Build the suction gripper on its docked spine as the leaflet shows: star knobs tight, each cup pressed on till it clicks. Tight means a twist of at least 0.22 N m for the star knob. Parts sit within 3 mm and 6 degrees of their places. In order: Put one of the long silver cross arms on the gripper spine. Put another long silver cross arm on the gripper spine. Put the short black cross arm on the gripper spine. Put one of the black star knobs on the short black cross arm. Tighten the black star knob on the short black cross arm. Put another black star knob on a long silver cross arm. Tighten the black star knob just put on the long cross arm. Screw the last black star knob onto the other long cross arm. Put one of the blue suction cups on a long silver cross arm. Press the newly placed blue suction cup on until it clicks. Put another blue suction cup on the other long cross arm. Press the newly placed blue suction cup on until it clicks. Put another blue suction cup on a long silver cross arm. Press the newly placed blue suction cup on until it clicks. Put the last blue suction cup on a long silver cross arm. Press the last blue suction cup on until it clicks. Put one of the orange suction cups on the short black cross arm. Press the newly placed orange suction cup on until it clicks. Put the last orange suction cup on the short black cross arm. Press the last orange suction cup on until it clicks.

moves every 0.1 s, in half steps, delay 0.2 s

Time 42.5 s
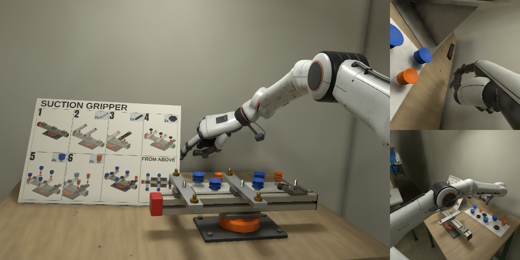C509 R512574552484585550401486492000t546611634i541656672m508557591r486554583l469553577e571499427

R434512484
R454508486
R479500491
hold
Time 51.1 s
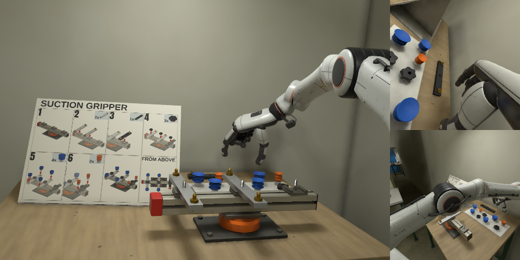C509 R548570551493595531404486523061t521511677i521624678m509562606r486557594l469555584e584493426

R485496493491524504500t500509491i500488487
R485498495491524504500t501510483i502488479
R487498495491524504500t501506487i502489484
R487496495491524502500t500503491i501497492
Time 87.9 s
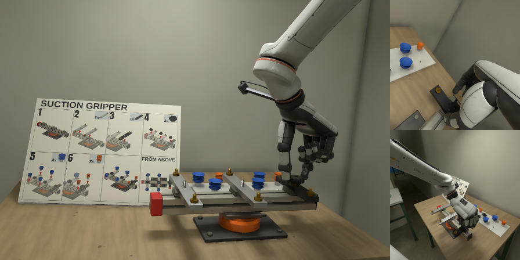C509 R568557461500600499583500556033t519526677i522598678m509562606r486557593l470555585e578438357

R502498451502496500500t499500500
R538498455500496502500t498498500
R536502438498498502500t498497500
R540502455498498500500i498492499
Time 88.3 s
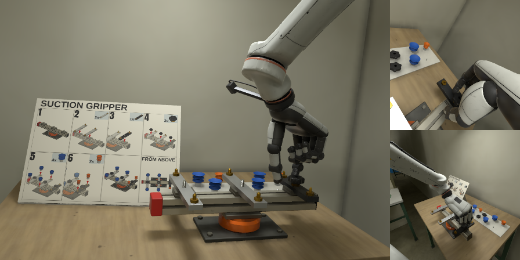C509 R563557453500600501580499560026t523536676i523605679m509562606r486557593l470555585e580437351

R563498511t499499500i500489498
R552500546498498500500i500496499
R497500544498496500500i501500500
R462498543i500502500
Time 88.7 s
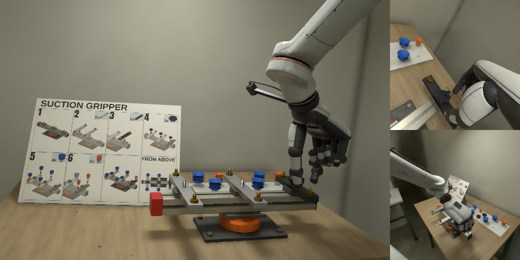C509 R573557451500600500579500561024t522534676i521597677m509562605r486557593l470555585e583437346

R463498558t508503501i500501501
R480500537t512508500
R492502480t512515499
R498502451t505513499
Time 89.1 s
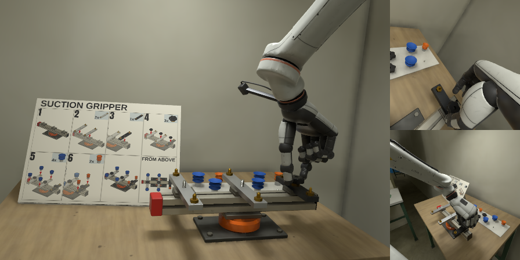C509 R567557460500600499578500563035t518524678i522598678m509562606r486557593l470555585e579438355

R501500465t500508499
Rt499505499
Rt497503499
Rt496503499
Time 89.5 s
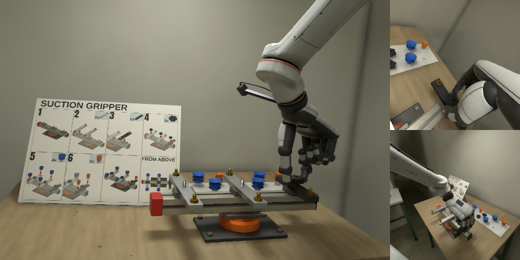C509 R567558454500600500578500562021t527538677i522598679m509562605r486557593l470555585e580437351

R502498500500484500500t495502499
R502498498500454500500t495501500
R503498497500452500500t495501500
R503498497502474500500t496501500
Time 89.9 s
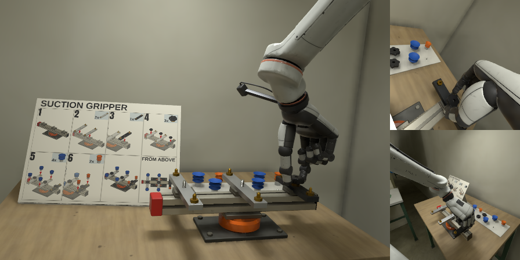C509 R567558455500600500572500569022t524537676i522598679m509562605r486557593l470555585e581437351

hold
Rt498501500
Rt501500500i500493500
hold
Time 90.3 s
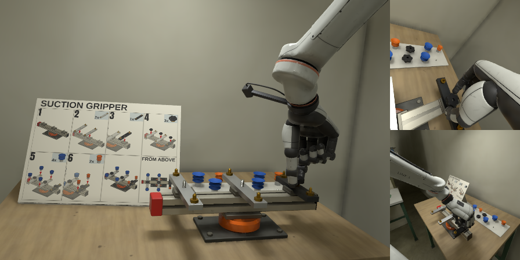C509 R567558454501600500558500581022t520537676i522598679m509562605r486557593l470555585e584437345

Ri500493499
Rt501505499i500494498
Rt502515497i502485496m500500496r500500497l500501497
Rt503525494i504476493m500499495r500500496l501500496
Rt503528492i504474491r500500496l501501496
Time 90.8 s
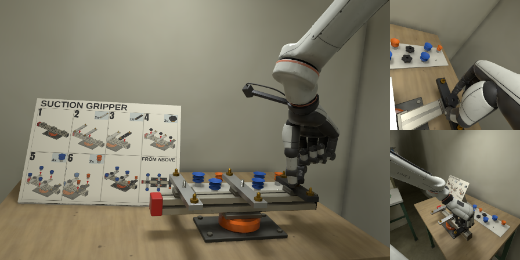C509 R567558454500600500559500581019t521537676i522592678m509562605r486557593l470555585e584437345

Rt502528492i504473491m500500495r500500496l501501496
R500498500500508500500m500500495r499500496l501501496
R500498500500524500500r499501496
R500498500500536500500m500500496r500501496l500501497
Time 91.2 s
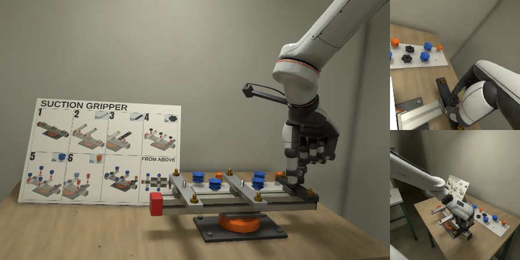C509 R567558454500600500559500580017t521538676i522591678m509562599r486557588l470557579e584437345

R500498500500538500500t505528492m500500496r500501496l500501497
R500500498500538500500t507525493i503476492m500500496r500501496l500501497
R500498498498538500500t509521495i502480494m500500496r499501497l500501497
R500498498498538500500t510524494i503478493m500501497r499502498
